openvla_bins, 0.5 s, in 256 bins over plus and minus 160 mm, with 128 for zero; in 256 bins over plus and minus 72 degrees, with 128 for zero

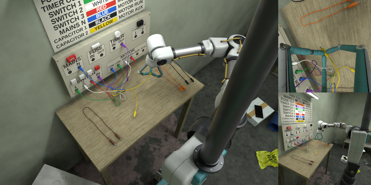R 65 -104 1235, -5 41 91, -13 90 -42, 7, tips 0 -6 165, 11 6 167, -10 4 167. Base. Camera 1036, 1 -60 -80

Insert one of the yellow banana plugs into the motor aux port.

126 53 193 178 87 90 0 128 128 128 128 128 128 129 128 127 128 128 128
